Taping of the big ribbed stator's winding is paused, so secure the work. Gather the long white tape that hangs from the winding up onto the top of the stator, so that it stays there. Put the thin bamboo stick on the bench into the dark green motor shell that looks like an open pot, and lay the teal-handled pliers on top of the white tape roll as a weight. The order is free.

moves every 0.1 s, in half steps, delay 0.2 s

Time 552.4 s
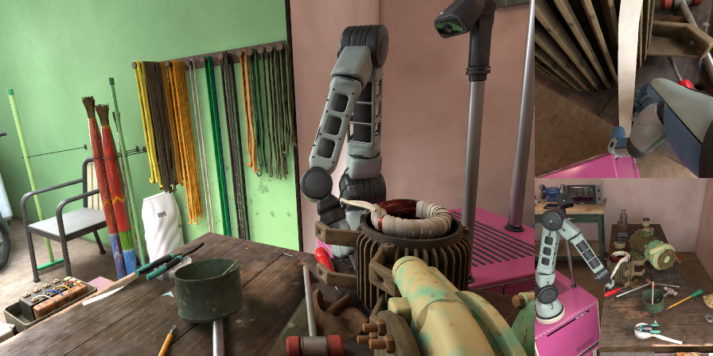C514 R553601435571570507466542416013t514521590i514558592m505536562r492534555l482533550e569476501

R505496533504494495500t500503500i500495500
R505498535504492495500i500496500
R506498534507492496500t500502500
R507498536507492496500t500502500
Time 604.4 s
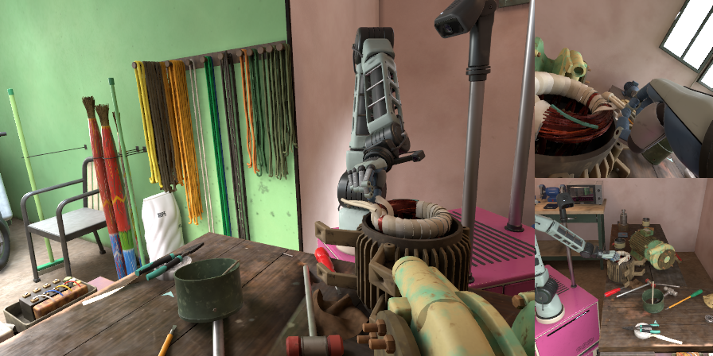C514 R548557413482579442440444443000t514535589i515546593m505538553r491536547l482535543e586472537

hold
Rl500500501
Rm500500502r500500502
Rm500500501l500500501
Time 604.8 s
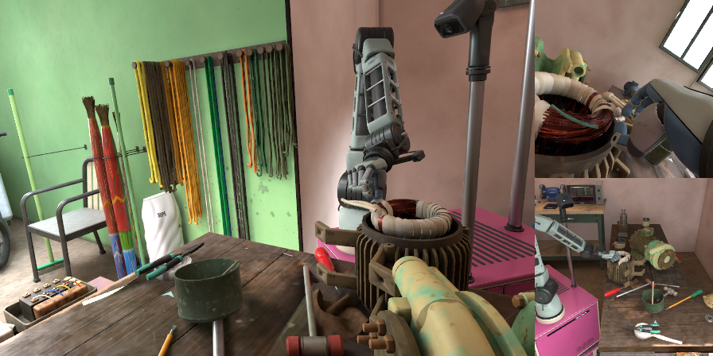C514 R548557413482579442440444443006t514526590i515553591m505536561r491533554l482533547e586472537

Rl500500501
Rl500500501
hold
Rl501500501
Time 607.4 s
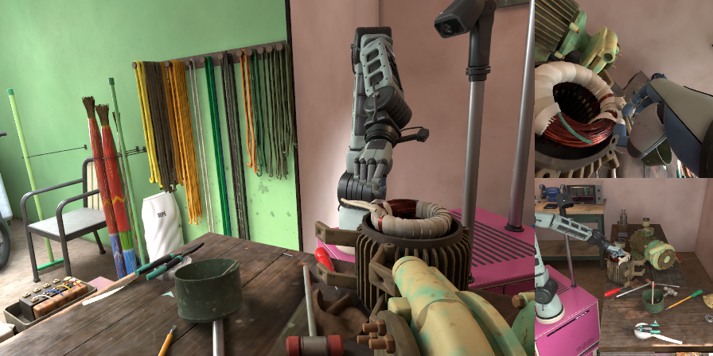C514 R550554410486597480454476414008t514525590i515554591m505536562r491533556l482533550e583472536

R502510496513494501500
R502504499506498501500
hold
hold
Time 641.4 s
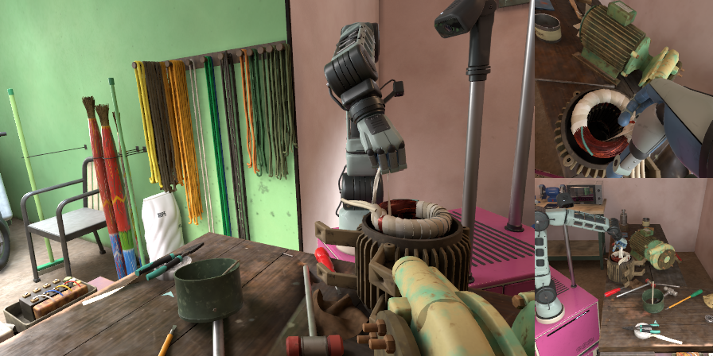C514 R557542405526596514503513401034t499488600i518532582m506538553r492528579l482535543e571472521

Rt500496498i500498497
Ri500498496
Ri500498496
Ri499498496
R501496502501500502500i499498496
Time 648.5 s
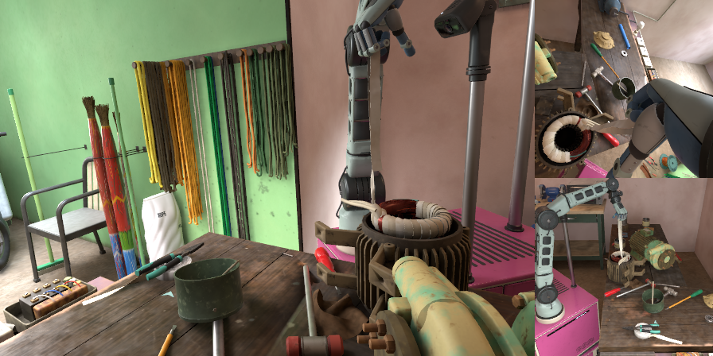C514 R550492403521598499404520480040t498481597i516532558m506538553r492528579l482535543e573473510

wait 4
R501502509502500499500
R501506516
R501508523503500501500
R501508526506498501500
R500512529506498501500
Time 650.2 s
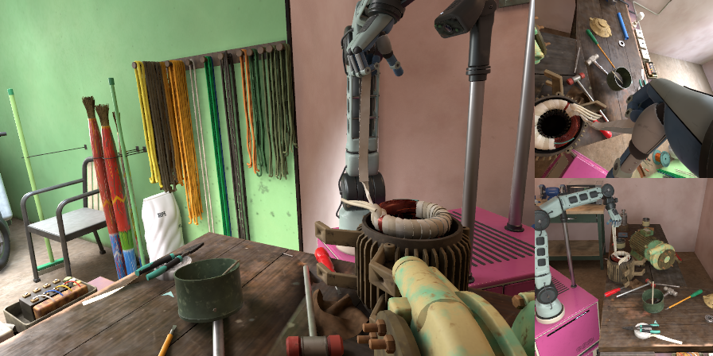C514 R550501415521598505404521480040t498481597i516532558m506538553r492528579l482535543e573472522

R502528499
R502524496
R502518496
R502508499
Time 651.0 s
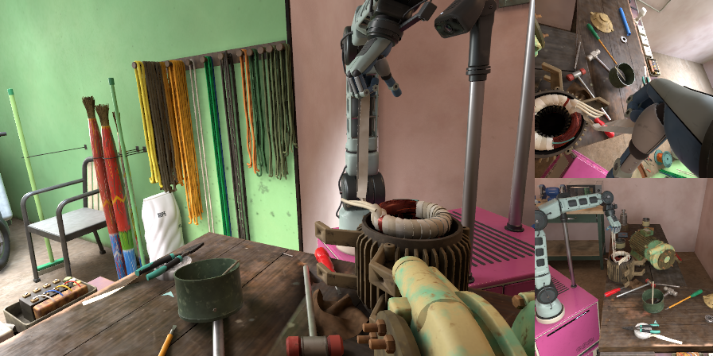C514 R550509416521598505404521480040t498481597i516532558m506538553r492528579l482535543e574471524

hold
R503502493
R504504485
R506506477
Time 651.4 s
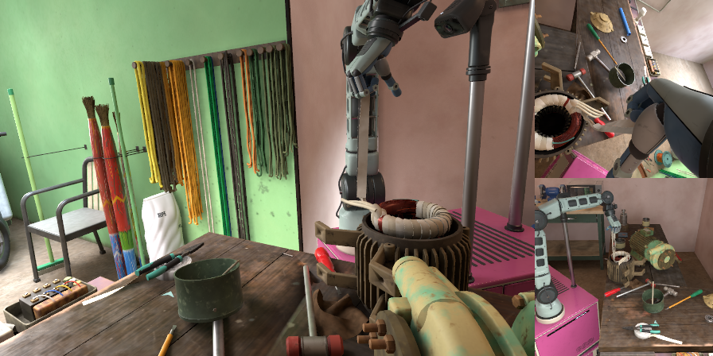C514 R550509416521598505404521480040t498481597i516532558m506538553r492528579l482535543e574471524

R505506472
R505512472
R505516475
R505520479
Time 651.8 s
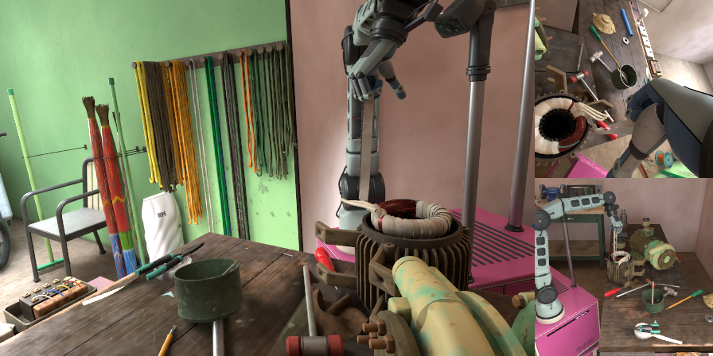C514 R550511412521598505404521480040t498481597i516532558m506538553r492528579l482535543e573472520

R505522482
R504524481
R502524482
R503524483
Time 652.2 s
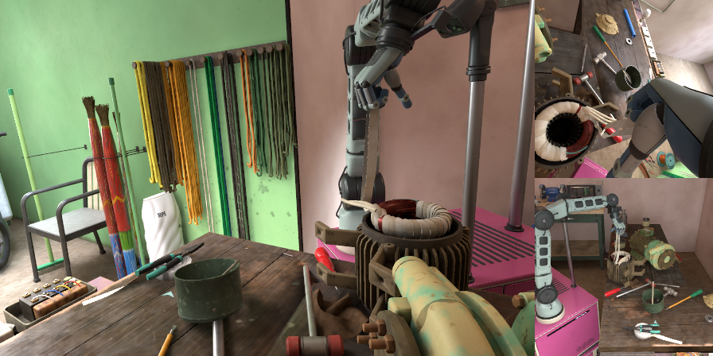C514 R551515407521598505404521480040t498481597i516532558m506538553r492528579l482535543e573472515

R505524482
R505526482
R505524482503500501500
R505522482
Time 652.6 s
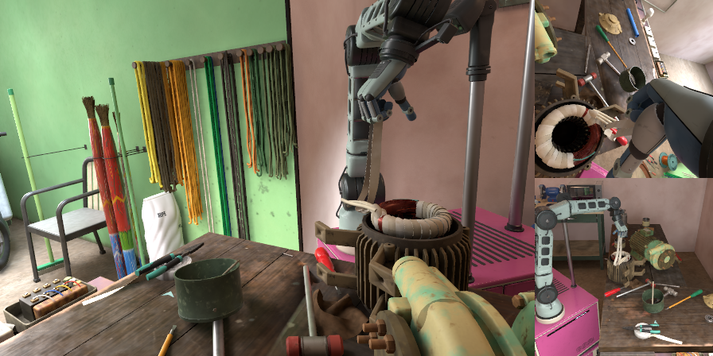C514 R552521402521598505404521480040t498481597i516532558m506538553r492528579l482535543e573473511

R505524482503500501500
R505524482
R505524482503498501500
R505524482504498502500
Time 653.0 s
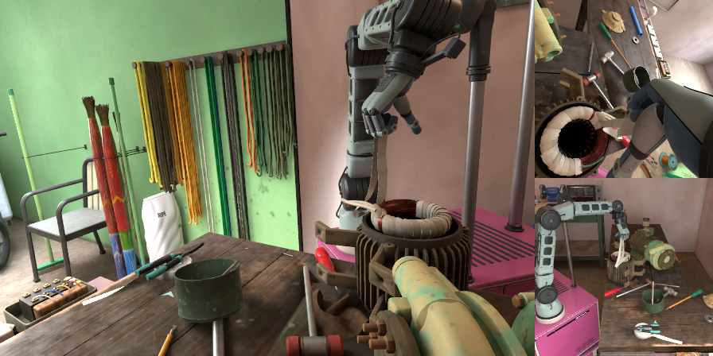C514 R552526398520598507404521481040t498481597i516532558m506538553r492528579l482535543e573474507

R505524482
R505524482503500501500
R505524482
R504518485503500501500
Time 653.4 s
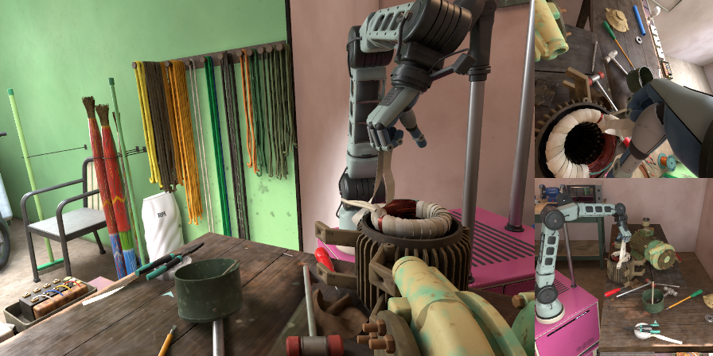C514 R553532394519598509404521481040t498481597i516532558m506538553r492528579l482535543e573475502

R502514489
R501508494
hold
hold
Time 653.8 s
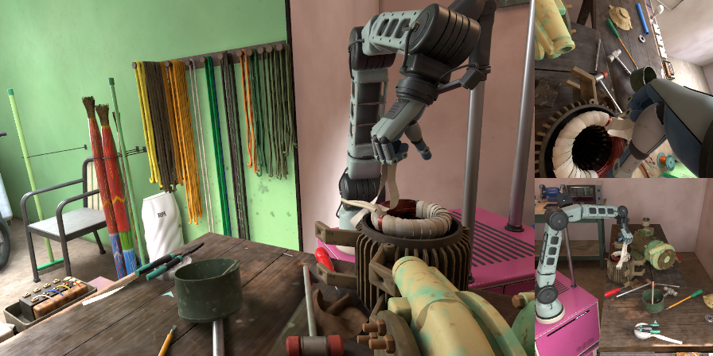C514 R553537391519598511404521481040t498481597i516532558m506538553r492528579l482535543e573477497

R504502495
R507506488
R508510483
R508512480e509508477
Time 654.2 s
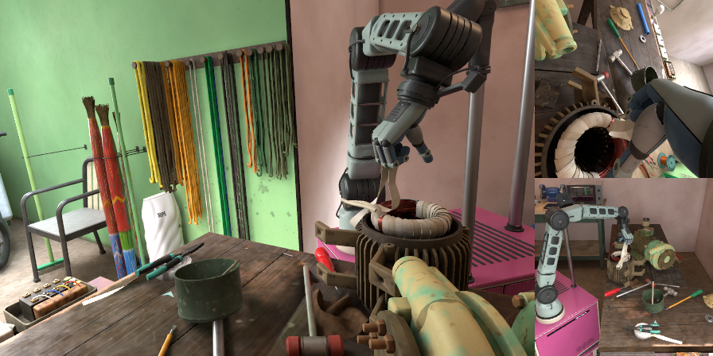C514 R554538389519598511404521481040t498481597i516532558m506538553r492528579l482535543e573477496

R509516477
R510514479500498500500
R508516480
R510514479
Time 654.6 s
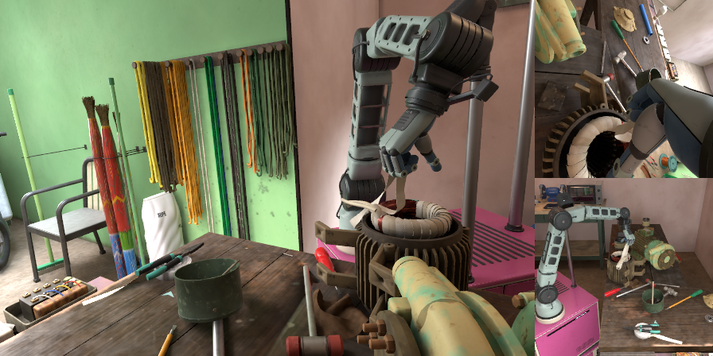C514 R555541385519598511404521481040t498481597i516532558m506538553r492528579l482535543e574479491

R509516477501500502500
R507518478
R508518480503498501500
R509518482503496501500
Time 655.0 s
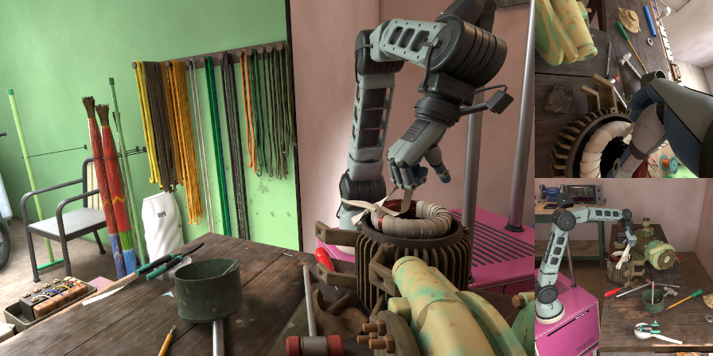C514 R557545380519598512404521480040t498481597i516532558m506538553r492528579l482535543e574481486

R509518482506496501500
R509520482506496501500
R509522482506496501500
R508520483506496501500
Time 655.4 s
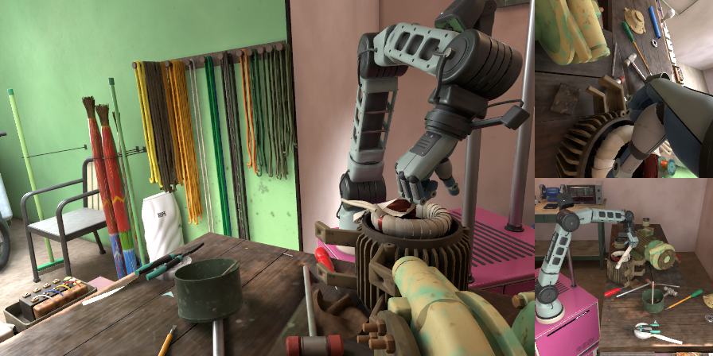C514 R559549375518597516405521479040t498481597i516532558m506538553r492528579l482535543e574483480

R508520483506496501500
R509520484504496502500
R509522484504496502500
R507522486
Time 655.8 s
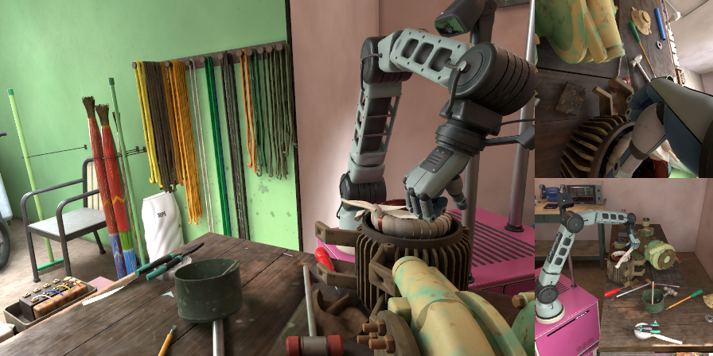C514 R560554371517597520405521477041t498481597i516532558m506538553r492528579l482535543e575487474

R505520489
R504514495500500500500
R503506498
hold
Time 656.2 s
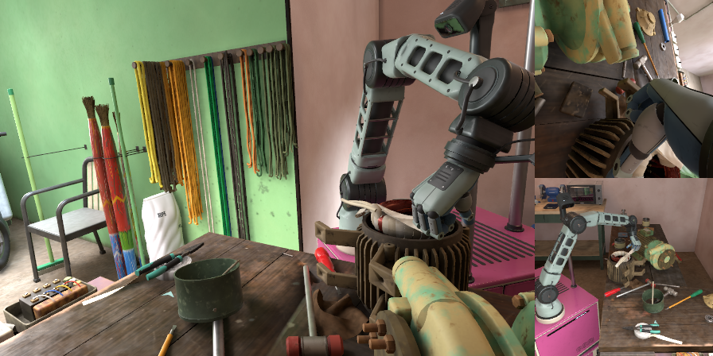C514 R561559368516596522405521476041t498481597i516532558m506538553r492528579l482535543e575489470

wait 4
R501496504
hold
hold
hold
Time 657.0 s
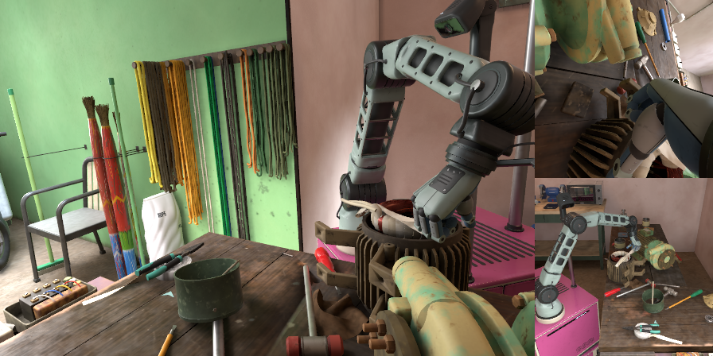C514 R561559368516596522405521476041t498481597i516532558m506538553r492528579l482535543e576490469

R502506499
R502512499
R502516499
R502514499
R503508501
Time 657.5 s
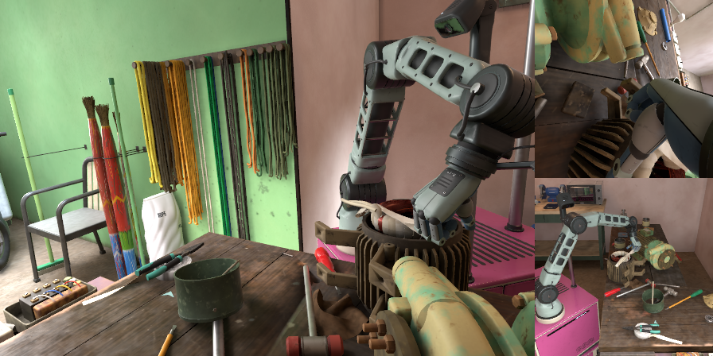C514 R561561368516596522405521476041t498481597i516532558m506538553r492528579l482535543e576490469

hold
R501498502
hold
Rr499503504
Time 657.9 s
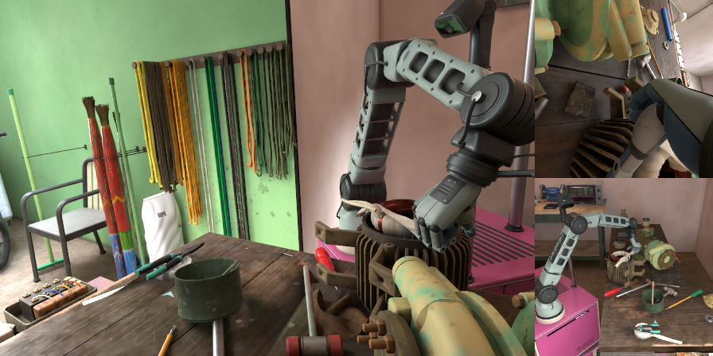C514 R562563368516596522405521476041t498481597i516532558m506538553r492528579l482535543e576490468

hold
hold
Rr500502503
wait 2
Rr500501502
hold
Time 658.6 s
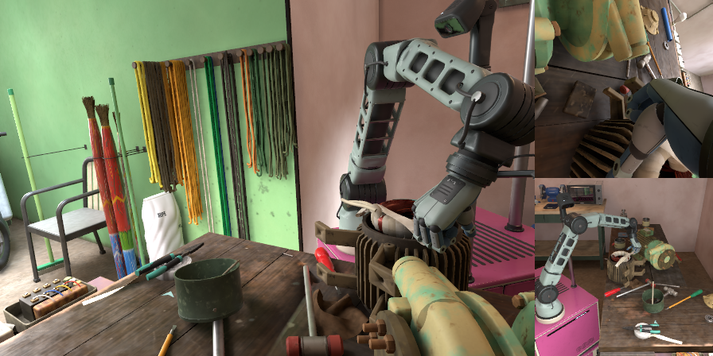C514 R562563368516596522405521476041t498481597i516532558m506538553r492532585l482535543e576490468

hold
Rr500500501
Rr500500501
Rr500500501
Rr500501502
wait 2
Rr500500501
Rr500500501
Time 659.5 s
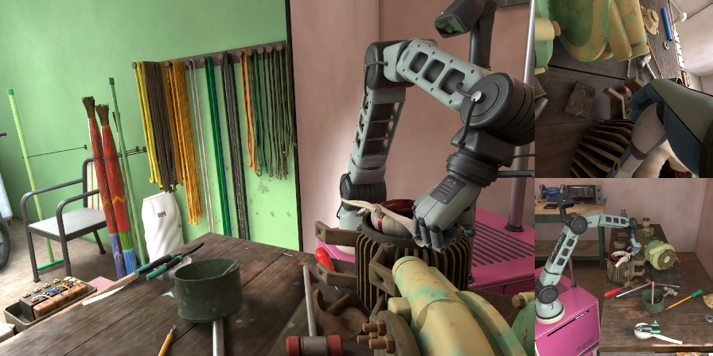C514 R562563368516596522405521476041t498481597i516532558m506538553r492533590l482535543e576490468

Rr500501501
hold
hold
hold
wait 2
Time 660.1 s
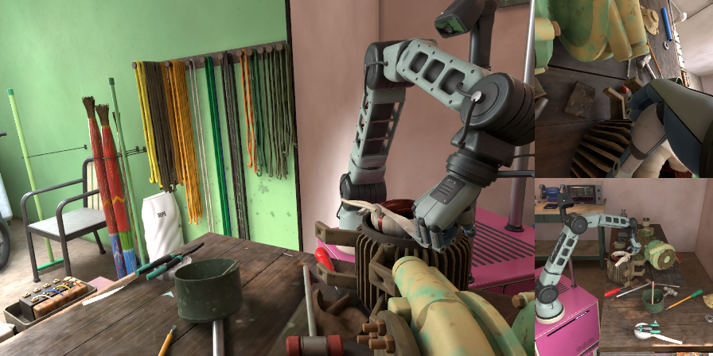C514 R562563368516596522405521476040t498481597i516532558m506538553r491534591l482535543e576490468

hold
R496500501
R490504500
R484506498
R482504498
R480502499
R480502499
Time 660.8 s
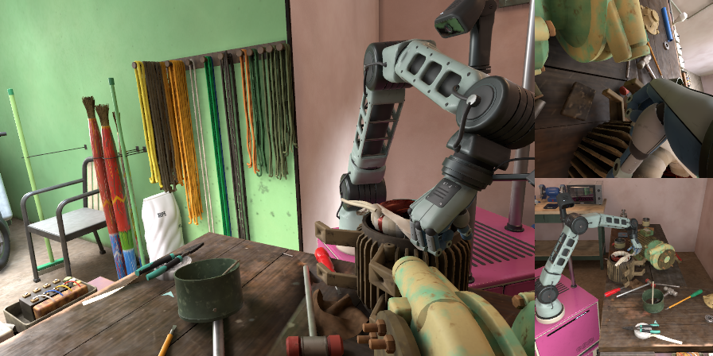C514 R559564367516596522405521476040t498481597i516532558m506538553r491534591l482535543e575491467

R479500497
R478500496
R482500498
R487498499
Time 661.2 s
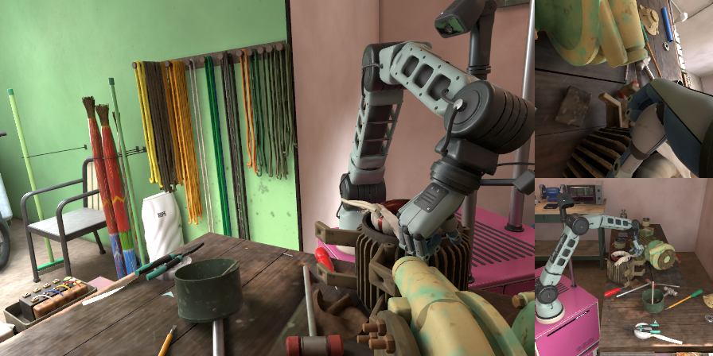C514 R555565366516596522405521476040t498481597i516532558m506538553r491534591l482535543e573491466

R493498500
R498498501
hold
hold
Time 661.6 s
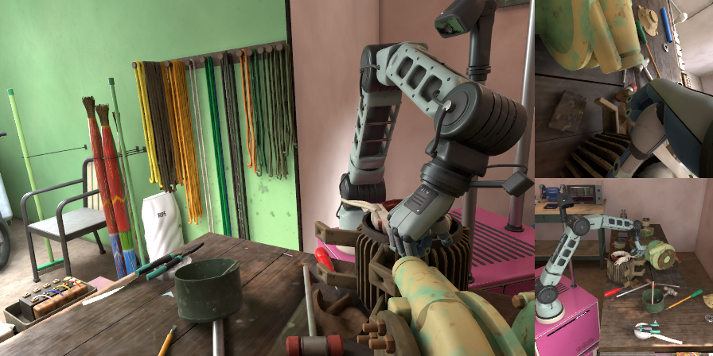C514 R552565365516596522405521476040t498481597i516532558m506538553r491534591l482535543e572492466

R505492504
R509486503
R517484503
R522484507
R526486509
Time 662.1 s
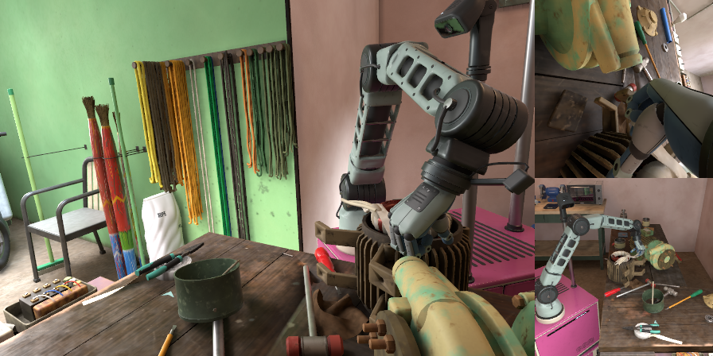C514 R552564366516596522405521476040t498481597i516532558m506538553r491534591l482535543e572492466

R527490508
R526492506
R526492506
R524494508
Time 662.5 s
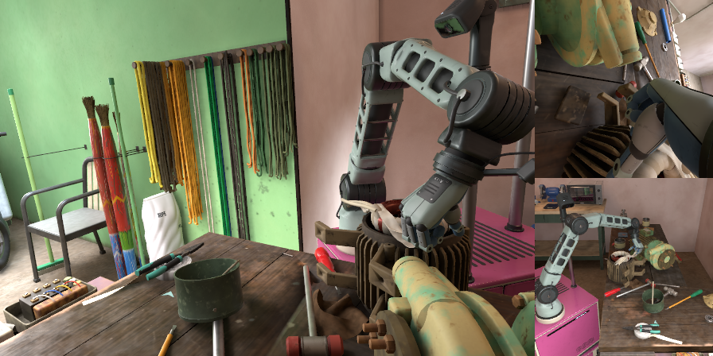C514 R557562367515596522405521476040t498481597i516532558m506538553r491534591l482535543e574491468

R519496507
R511498505
R504498502
hold
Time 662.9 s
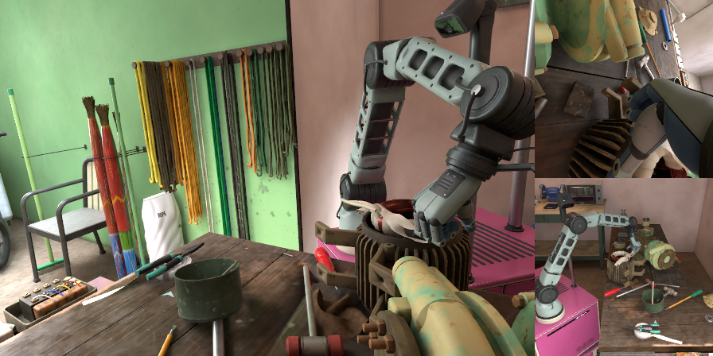C514 R562561368515596522405521476040t498481597i516532558m506538553r491534591l482535543e576490469

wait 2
Rr500504503
hold
Rr500504503
Rr500504503
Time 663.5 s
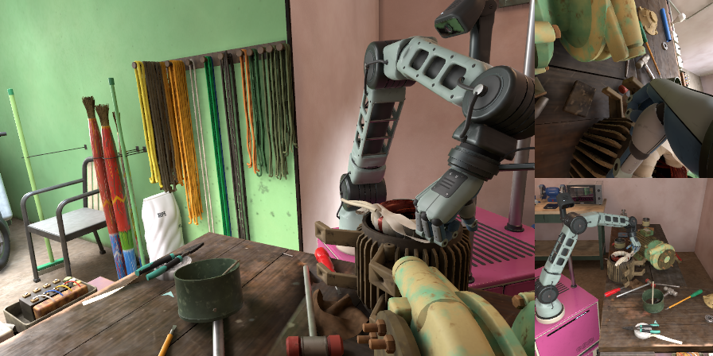C514 R562561368516596522405521476041t498481597i516532558m506538553r491536592l482535543e576490469

Rr500504503
Rr500504503
Rr499505503
Rr499505502
Rr500505502
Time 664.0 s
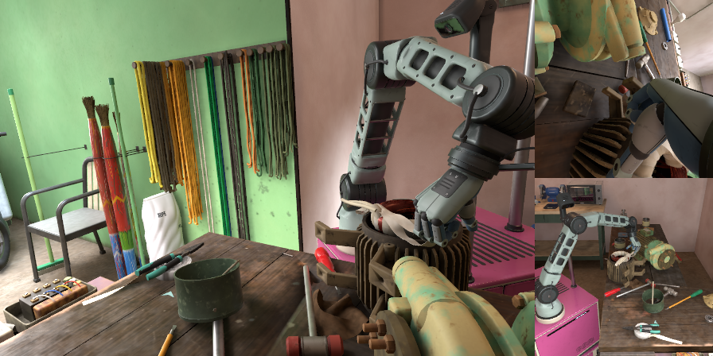C514 R562561368516596522405521476041t498481597i516532558m506538553r491542596l482535543e576490469

Rr500505502
Rr500505502
Rr500505502
Rr500505502
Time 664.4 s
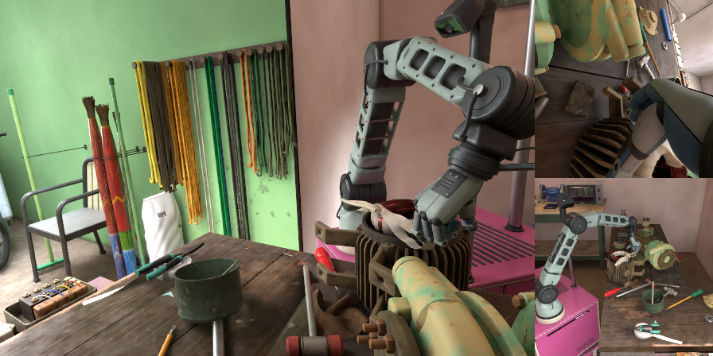C514 R562561368516596522405521476041t498481597i516532558m506538553r491548599l482535543e576490469

Rr500505502
Rr500505501
Rr500504501
Rr499504500
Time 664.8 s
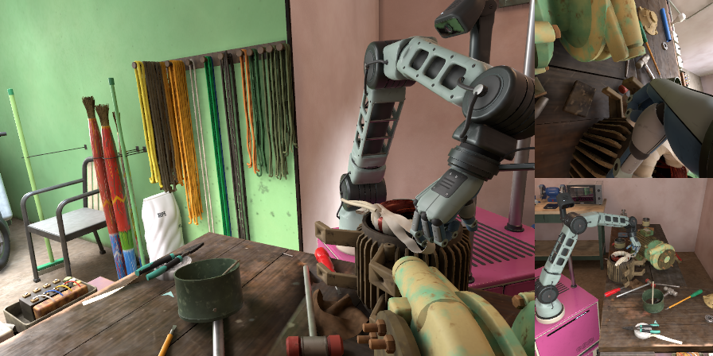C514 R562561368516596522405521476041t498481597i516532558m506538553r491554602l482535543e576490469

Rr499504500
Rr500504500
R504496502499498503500r500504500
R504496502499498506500r500504500
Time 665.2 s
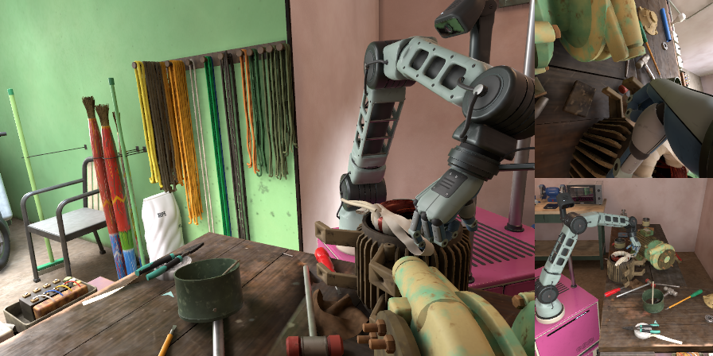C514 R562561368516596522405521476041t498481597i516532558m506538553r490560603l482535543e576490469

R504494502499500506500r500504500
R506494501499500506500r500504500
R507494503497500507500r500504500
R507494503498500508500r499504500
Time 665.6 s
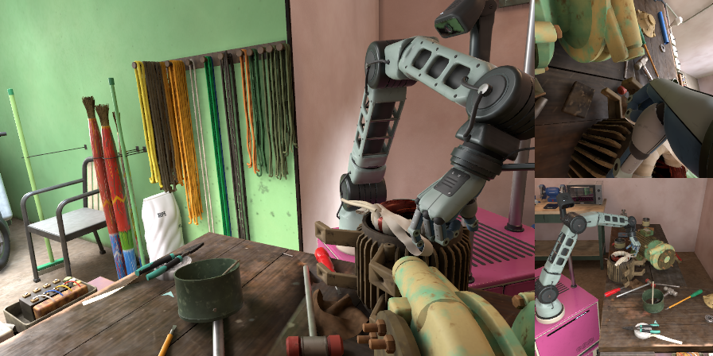C514 R563561368513597522405518475041t498481597i516532558m506538553r490565603l482535543e577490469

R504494502498500508500r499504500
R504496502497500507500r500504500
R506494501497500507500
R507494503497500507500
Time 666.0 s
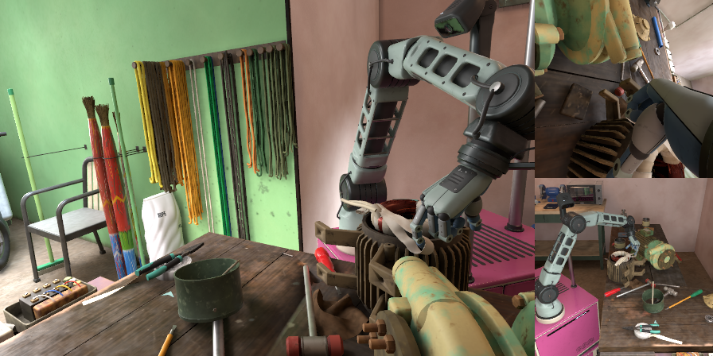C514 R563560368507598520404513475041t498481597i516532558m506538553r489570603l482535543e578490469

R507496503500500507500
R504496502500500507500
R506498501497500507500
R507498503497500507500
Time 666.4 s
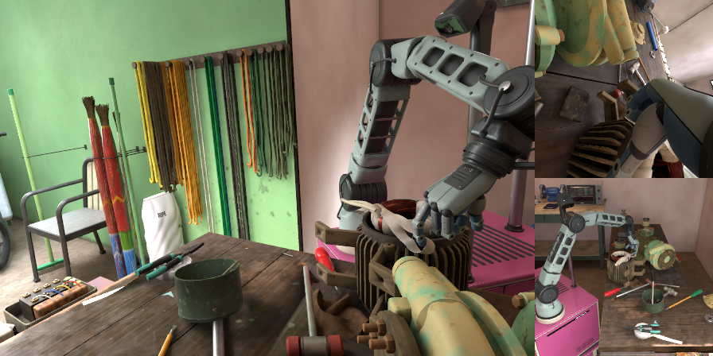C514 R564559368503598519404507475041t498481597i516532558m506538553r490572603l482535543e580489470

R505498504497500507500
R504498502497500507500
R504496502498500508500
R507498503500500507500
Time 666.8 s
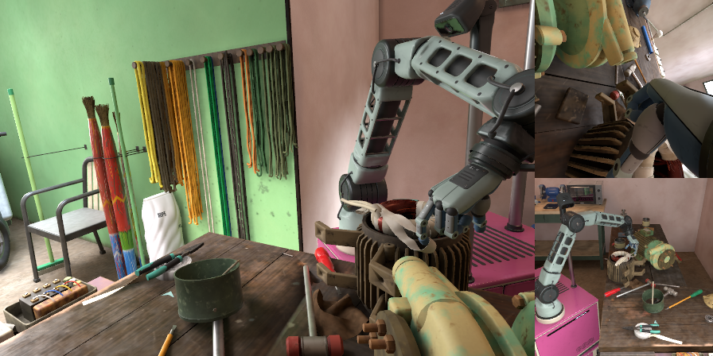C514 R565559368498598518403502475041t498481597i516532558m506538553r490572603l482535543e582489470

R507500503499500506500
R504500502497500507500
R505500504497500507500
R507500503498500508500
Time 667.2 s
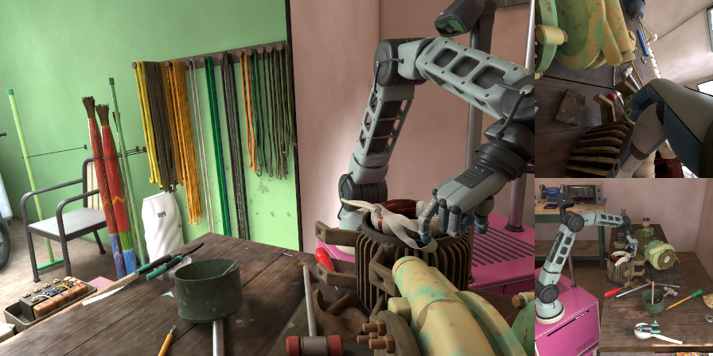C514 R566559368493598517403497475041t498481597i516532558m506538553r490572603l482535543e583489470

R507500503498500508500
R507502503497500507500
R505500504497500507500
R504500502499500506500
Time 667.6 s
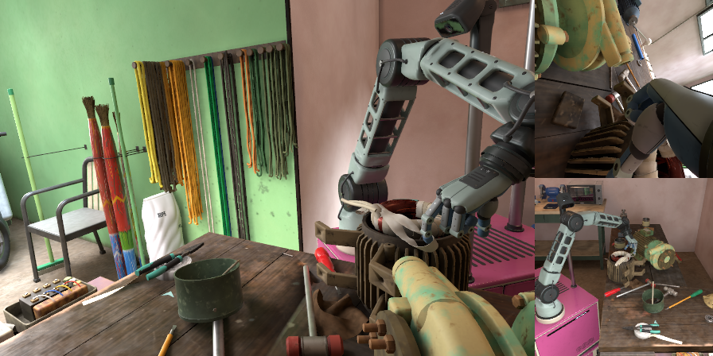C514 R566560368488598515404492475041t498481597i516532558m506538553r490572603l482535543e585489470

R504500502499500506500
hold
hold
hold
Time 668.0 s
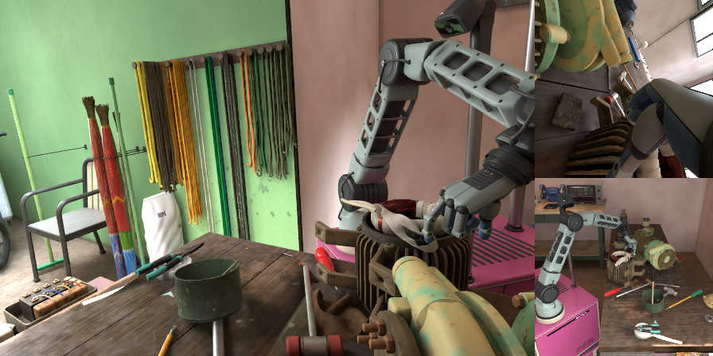C514 R567560369484598514404488475041t498481597i516532558m506538553r490572603l482535543e586489471

hold
R498494504
R494488506498502501500
R494482506
R496478505
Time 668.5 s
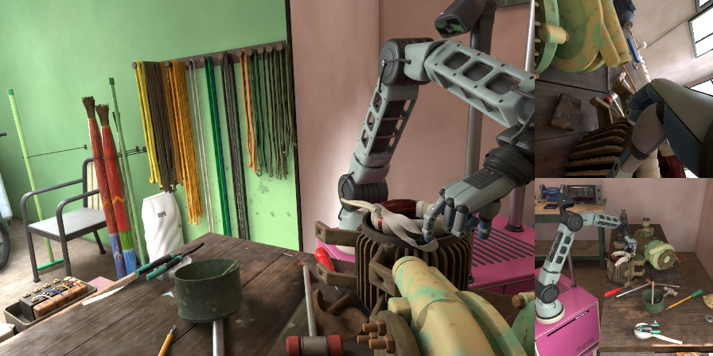C514 R567560369483598514404486475041t498481597i516532558m506538553r490572603l482535543e586489471

R498474504
R499474503
R499476503
R499476503
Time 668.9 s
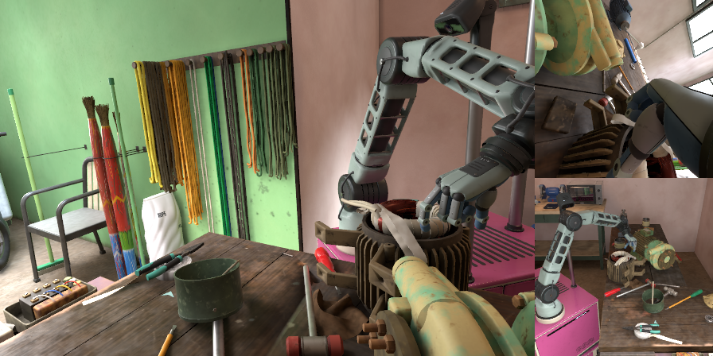C514 R566555370482598513404486476041t498481597i516532558m506538553r490572603l482535543e586488472

R499480503
R499484503
R499490503
R501494502
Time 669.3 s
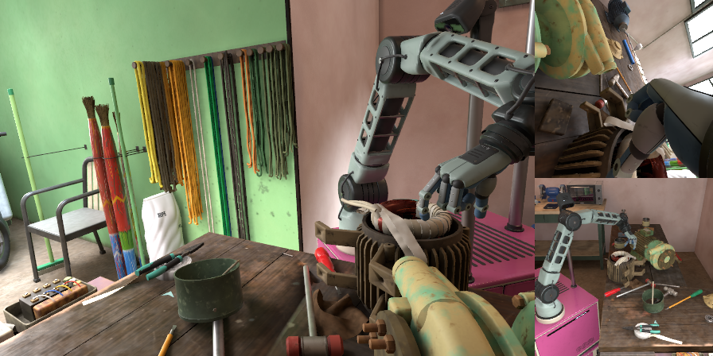C514 R565551370482598513404486476041t498481597i516532558m506538553r490572603l482535543e585488473

hold
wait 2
Rt502501501i500497510r500499499
Rt506503503i501505533m500500502r500486496
Rt508506505i500532546m500499506r501469483l500499502
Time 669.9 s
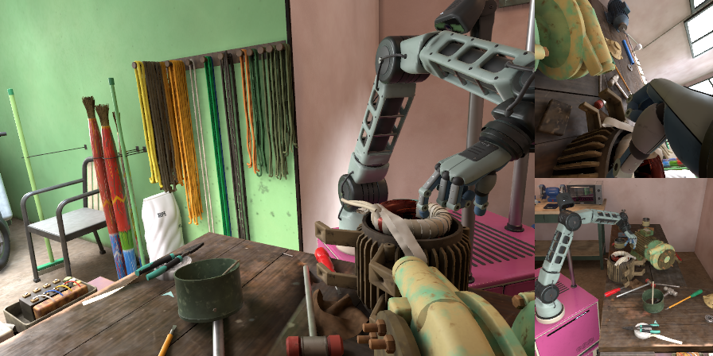C514 R565550370482598513404486476041t498481597i516532558m506538553r490572603l482535543e585487474

Rt509507505i499553535m500499507r502465463l500499504
Rt510506503i498551512r501478460
Rt507503502i496527498m499500504r501492475l500499504
Ri497511497l500499503
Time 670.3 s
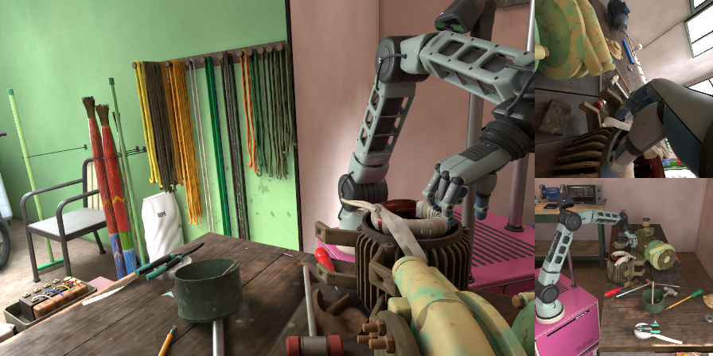C514 R565550370482598513404486476049t506486601i517560606m506537558r491541584l482534545e585487474

Rm500500502r500499497
hold
R499498503t500504501i500492501r500501497l501500501
R494500502503500498500t500511501i500489501
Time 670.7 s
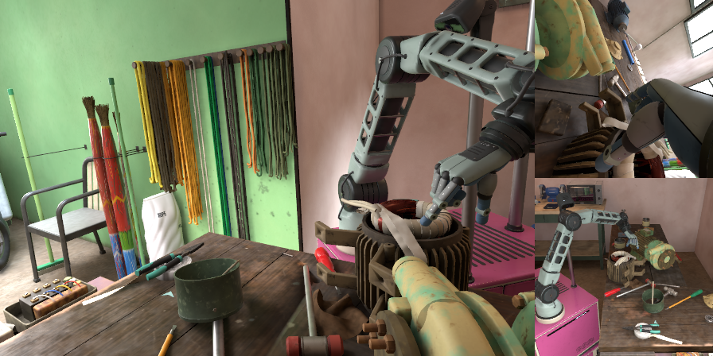C514 R565550370482598513404486476060t513490603i513589604m505536562r492533558l482533549e585487474

R488504501504502495500t500514501i500488501
R482508502506504491500t500513500i500487500
R478512503508504490500t500511500i500487500
R475512502508502490500t500512500i500489500
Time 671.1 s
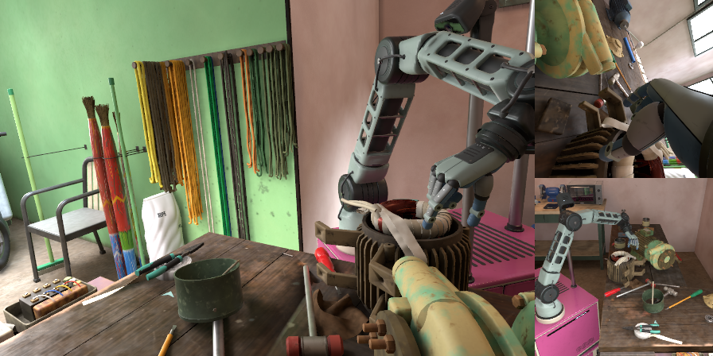C514 R564551370485598516403489476042t513502605i513576605m505536562r492534556l482533550e585488473

R477512501508502487500t500506500i500497500
R478512503508504487500t500501500i500498500
R481516503508504490500t500502500i500498500
R483520504506502494500t500503500
